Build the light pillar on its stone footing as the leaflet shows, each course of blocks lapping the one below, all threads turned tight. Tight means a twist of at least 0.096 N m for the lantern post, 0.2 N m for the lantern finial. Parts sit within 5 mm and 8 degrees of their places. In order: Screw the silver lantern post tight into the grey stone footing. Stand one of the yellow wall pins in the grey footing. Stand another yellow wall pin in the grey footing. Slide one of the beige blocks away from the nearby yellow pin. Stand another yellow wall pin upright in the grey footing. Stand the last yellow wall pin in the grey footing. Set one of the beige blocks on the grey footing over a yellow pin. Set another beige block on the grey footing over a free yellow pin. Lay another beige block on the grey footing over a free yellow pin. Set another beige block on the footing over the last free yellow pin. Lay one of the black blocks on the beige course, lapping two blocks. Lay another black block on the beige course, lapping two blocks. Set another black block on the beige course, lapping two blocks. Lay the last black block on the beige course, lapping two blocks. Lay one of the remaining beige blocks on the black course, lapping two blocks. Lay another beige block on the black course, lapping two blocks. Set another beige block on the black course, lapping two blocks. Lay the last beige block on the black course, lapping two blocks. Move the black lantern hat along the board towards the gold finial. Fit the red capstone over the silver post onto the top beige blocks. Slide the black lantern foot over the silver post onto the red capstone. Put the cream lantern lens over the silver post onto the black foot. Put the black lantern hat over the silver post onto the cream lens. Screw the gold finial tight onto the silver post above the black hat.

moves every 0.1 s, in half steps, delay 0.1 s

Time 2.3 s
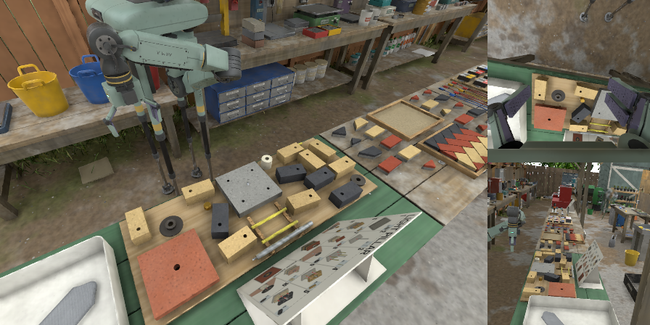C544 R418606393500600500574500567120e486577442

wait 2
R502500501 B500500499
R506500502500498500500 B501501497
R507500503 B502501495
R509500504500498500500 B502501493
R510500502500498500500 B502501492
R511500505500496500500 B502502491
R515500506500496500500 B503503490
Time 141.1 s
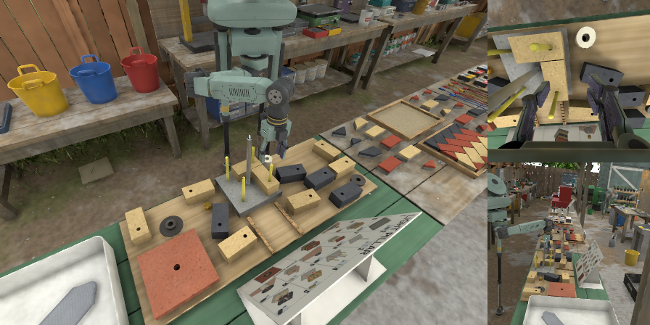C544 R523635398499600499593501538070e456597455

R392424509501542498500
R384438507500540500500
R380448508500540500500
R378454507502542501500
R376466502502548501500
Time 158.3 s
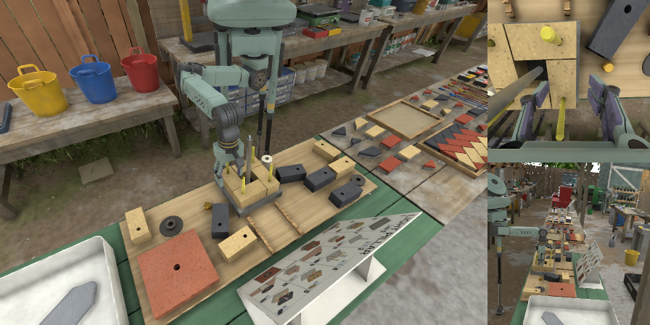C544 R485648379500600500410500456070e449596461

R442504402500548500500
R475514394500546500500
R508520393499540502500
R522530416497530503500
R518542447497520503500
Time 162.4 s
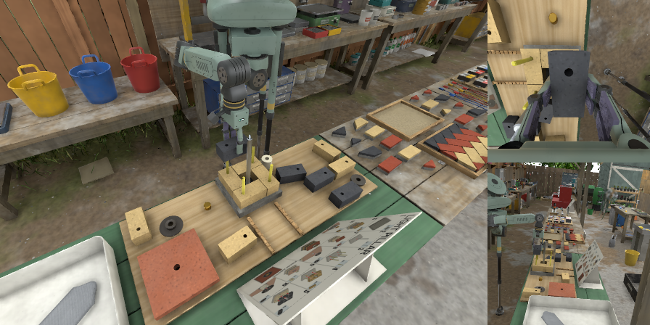C544 R493625396499600500447500585054e447581472

hold
hold
R498498499
R497498501501502498500
hold
R499498502
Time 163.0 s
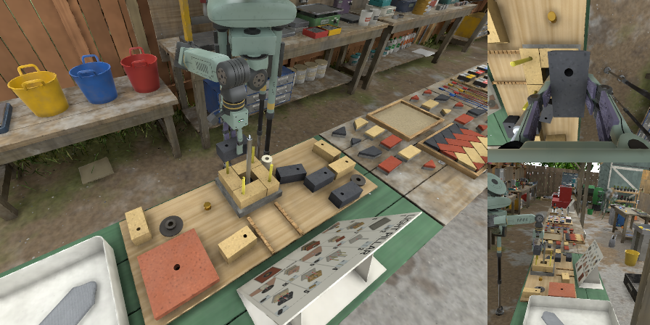C544 R493626396500600501448500585054e447582472

R500506500
R500516500
R500528500
R500538500
R500550500
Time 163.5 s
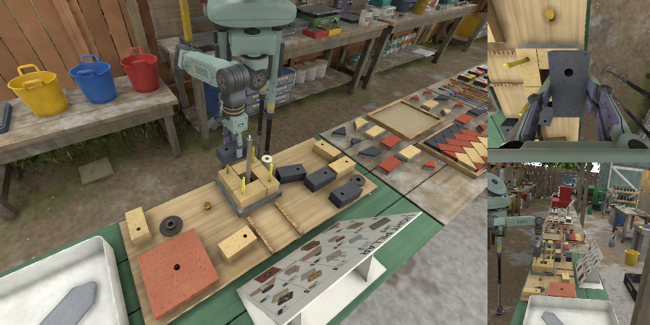C544 R493632396500600500448500585054e445584472

R499562502
R500562500
R500552500
R502532501
R501520503
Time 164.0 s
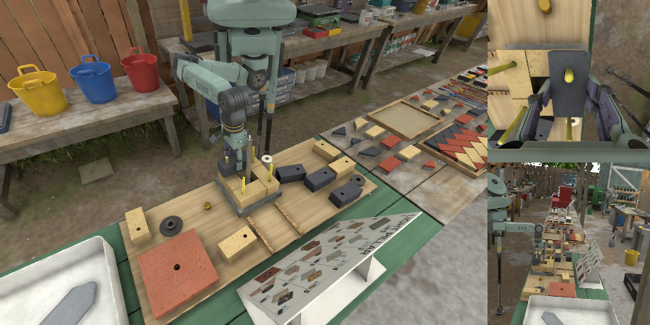C544 R493646396500600501448500585054e443590471

R499508502
hold
hold
R500500500500500500510
R500500500500500500507
hold
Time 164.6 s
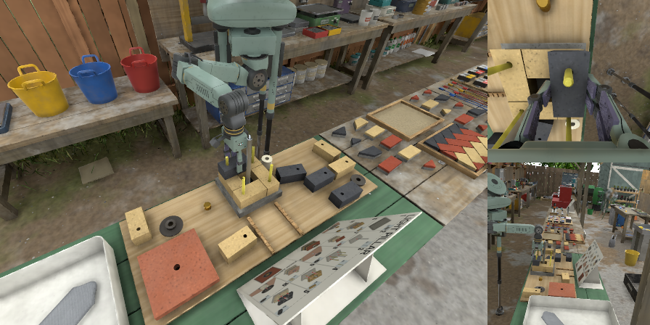C544 R493648396500600500448500585056e443591471

hold
R500496500
R500472500
R500448506500494500509
R496444535500472500500
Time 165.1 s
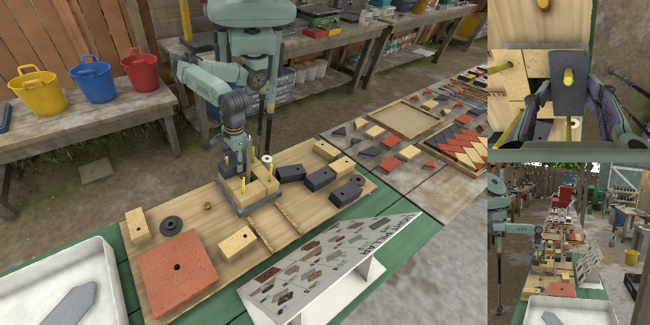C544 R493646396500600501448500585061e443590471

R493458569500446500500
R490478596500422500500
R496492607500408500500e452530567
R513500597500404500500
R536502580502400501500
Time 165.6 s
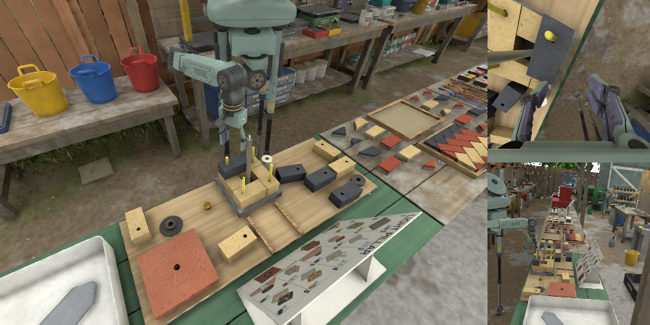C544 R492637418500600499408500539070e434592487

R565502551502402501500
R590504529503402499500e520504452
R606506506503400499500e541488428
R609512488502402501500e555494410
R605518468500404500500e564518399
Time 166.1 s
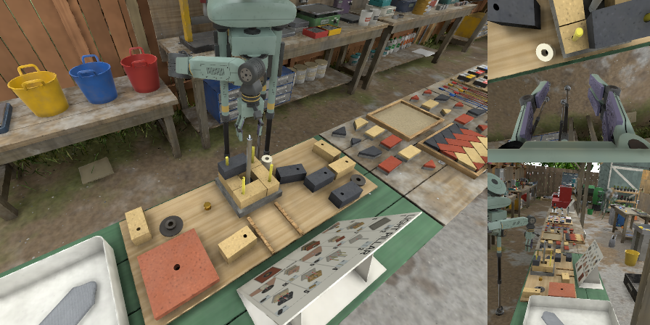C544 R510637427500600500408500460070e437593478

R602526454501402498500
R595532440501402498500
R589538433500406500500e577518422
R585544427498406499500e578508433
R576550432499414497500e572522442
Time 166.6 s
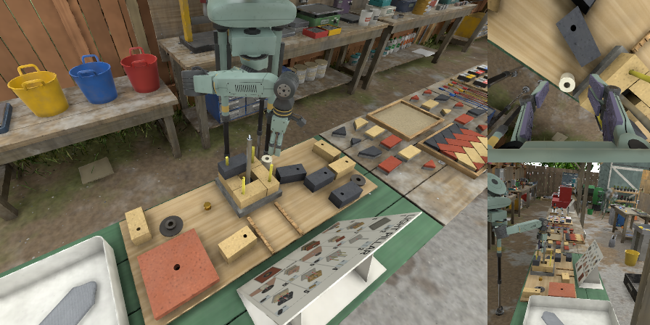C544 R538646412499600501482501402070e461599449

R553554451499440497500e547530461
R530552469498464499500e525530478
R511532485496484498500
hold
hold
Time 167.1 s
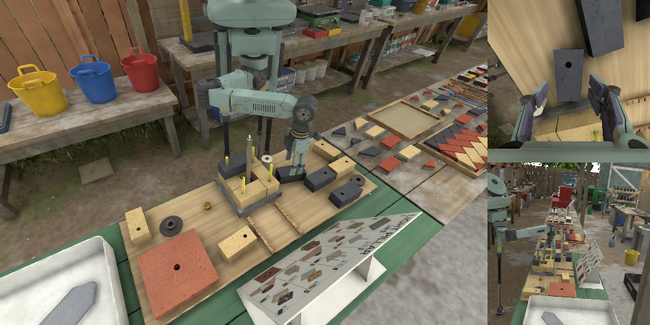C544 R549657403500600501522501403070e469605443

hold
hold
hold
R499524502
R498546504500502500500
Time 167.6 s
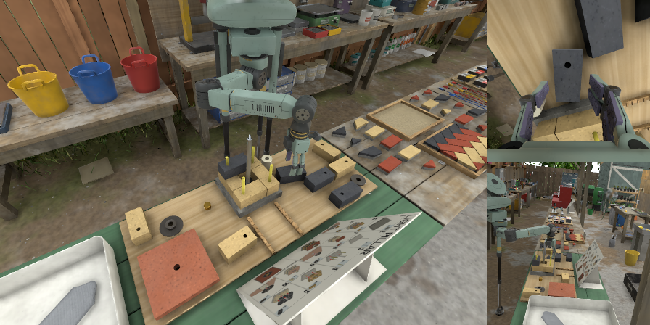C544 R548658403500600500522500403070e468606443

R497550501
R498538499500500500460
R500520500500500500460
R502508501500500500460
R500500500500500500460
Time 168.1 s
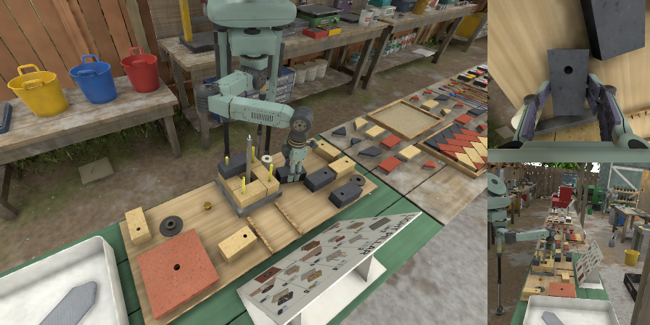C544 R548667403500600500522500402058e467609443

R500500500500500500460
R500500500500500500490
R500496500500500500490
R500472500500500500490
R500442500500502500500
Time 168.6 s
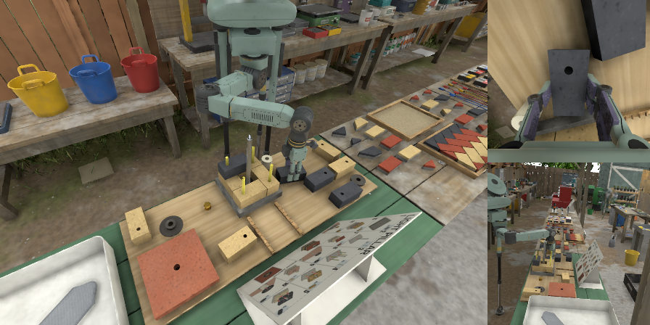C544 R548665404500600500522501402054e467609443

R499418497500504500500
R495402496500510500500
R490392487500520500500
R484380480500532500500
R478376471500540500500
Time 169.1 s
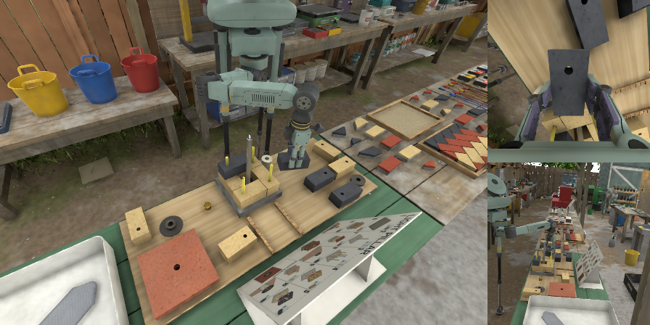C544 R546640401500600501507501400054e470595445

R472384464498544499500
R458398445498548499500
R443422428499550502500
R430452414499548502500
R420476406499548502500
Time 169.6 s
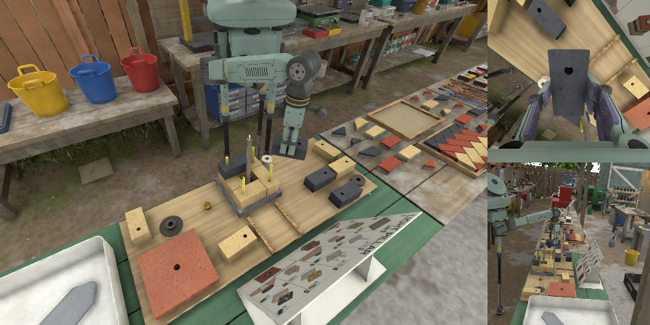C544 R536617387500600501468501405054e474585447

R417492409498544499500
R410498414497544501500
R396500432497544501500
R388506457499544502500
R394522503499544502500
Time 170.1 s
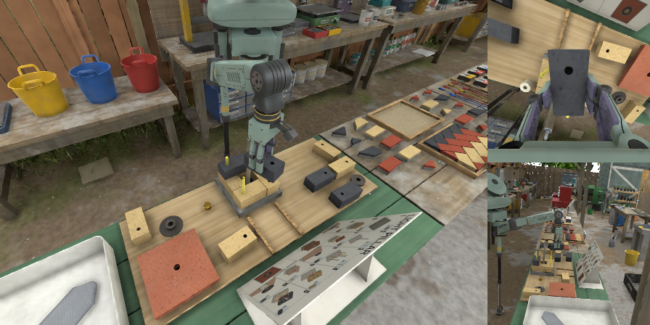C544 R511616366500600501433501426054e479585445

R417536543499542502500
R449538554497532501500
R478534547500520500500
R497522527
R502506510503502499500
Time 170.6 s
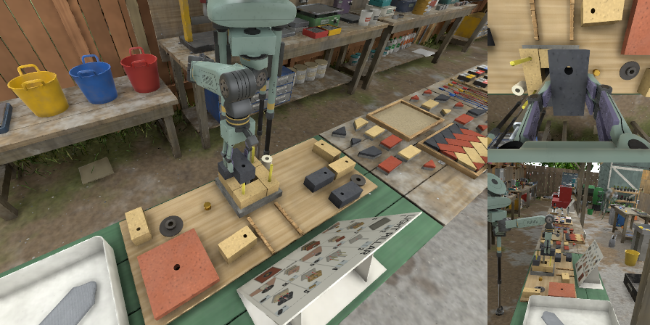C544 R496625375499600500415499448054e461587454

hold
hold
hold
R501496498
R501498498498498499500
R503498499
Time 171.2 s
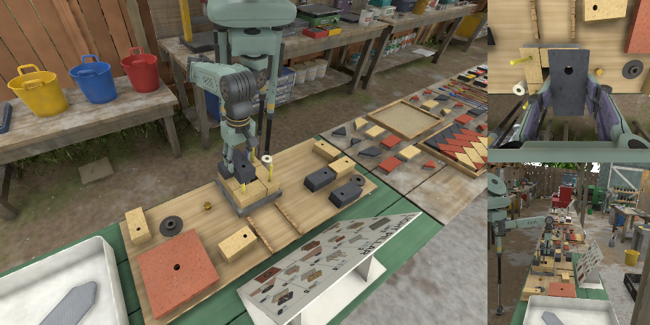C544 R497626375500600500415500448054e460588455

R502498501
R500504500
R500516500
R500530500
R499542502
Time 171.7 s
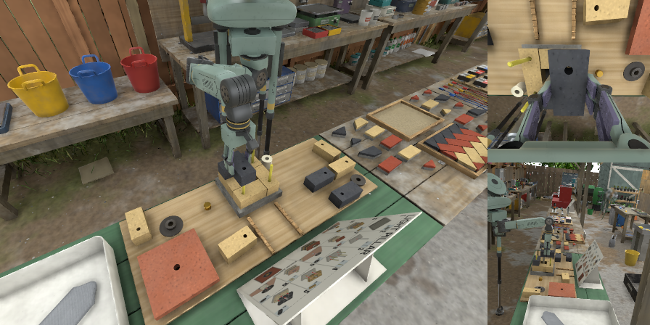C544 R497629375500600500415500448054e460589455

R499554502
R500560500
R500554500
R500544500
R500532500
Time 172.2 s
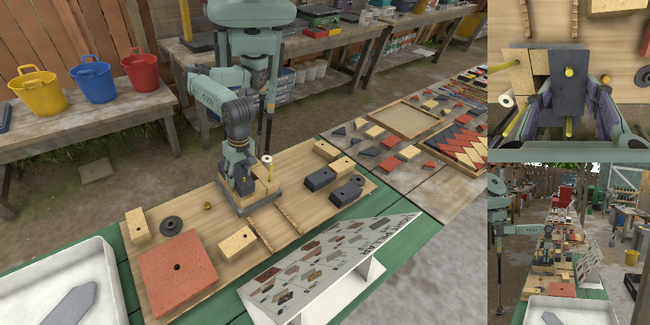C544 R497644375500600500415500448054e456595455

R499518502
R499506502
hold
hold
R500496500
R500500500499500502510
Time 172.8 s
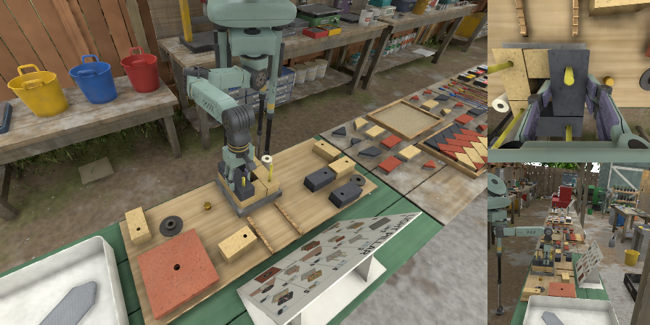C544 R497648375500600500415500448054e455598455

R500500500499500502507
R500500500500500500500
hold
R500496500
R500472500
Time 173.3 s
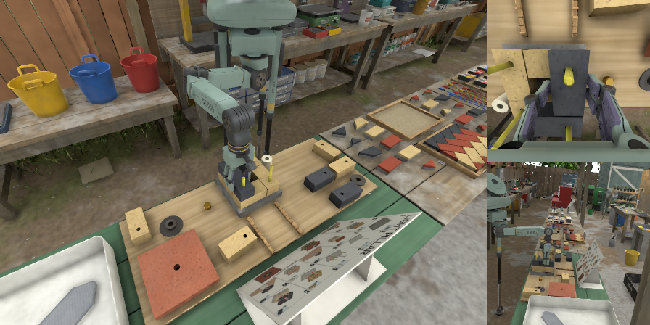C544 R497647375500600500415500448061e455598455

R503444497500498500509
R520428483500484500500
R546426469500468500500
R579444477500450500500
R609464498500436500500
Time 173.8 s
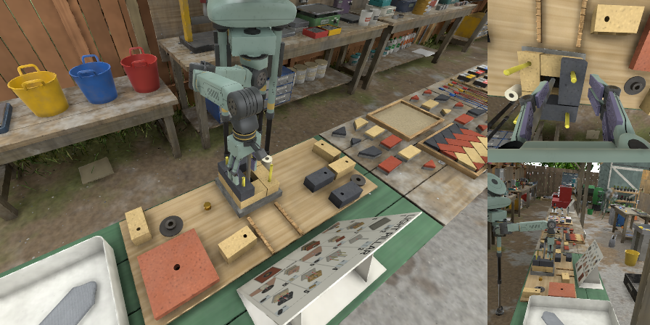C544 R506631371500600500428500431070e466591449

R623484524499432502500
R620498540499436502500
R621514547500436500500
R619526546500436500500
R617538547500438500500
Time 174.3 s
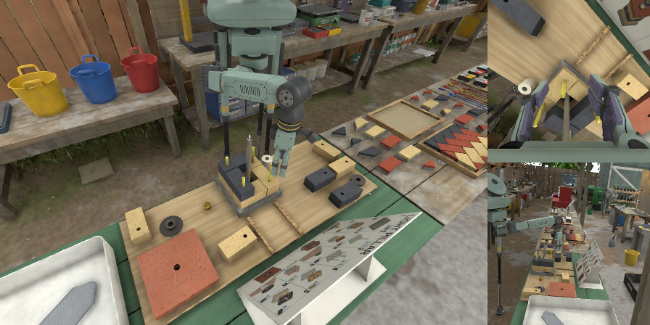C544 R535631379499600499474499403070e474591444

R613544546501438498500
R609552544503438499500
R608558543502438501500
R602562541500442500500
R589562536501450498500
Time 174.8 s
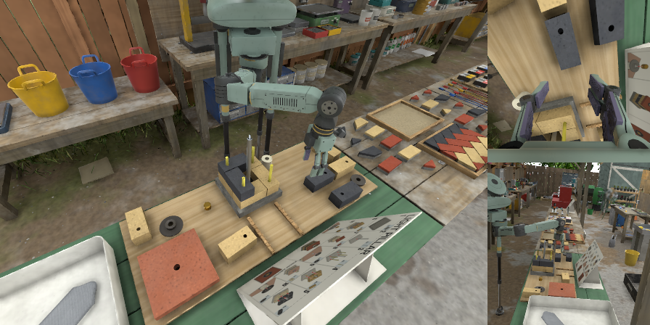C544 R564644391499600500531500405070e487597437

R563560525501464498500
R538556514501478498500
R513534505
hold
R498498499498500499500
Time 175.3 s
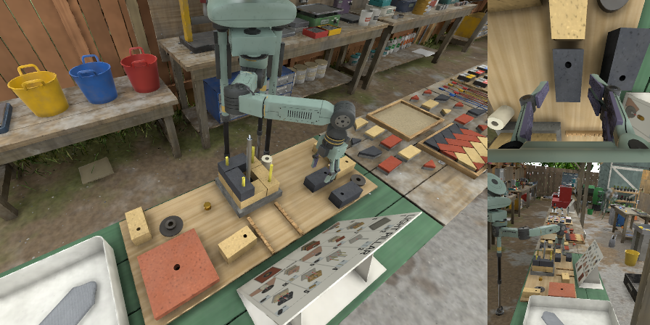C544 R576657396500600500552500415070e495604434

hold
hold
R500500500
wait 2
R500524500
R500546500502502501500
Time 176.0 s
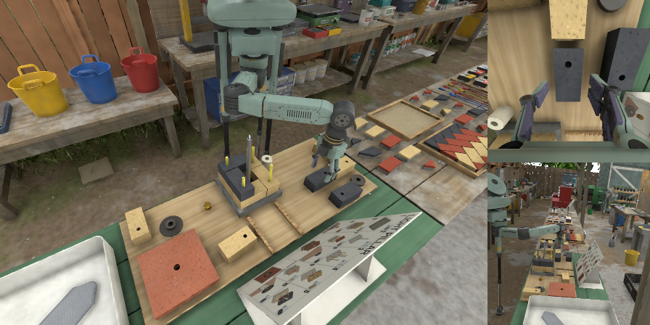C544 R576658396500600499553500415070e494605434

R500550500e497530497
R500540500500500500460e497528497
R500520500498500499460
R499506502500500500460
R500500500500500500460
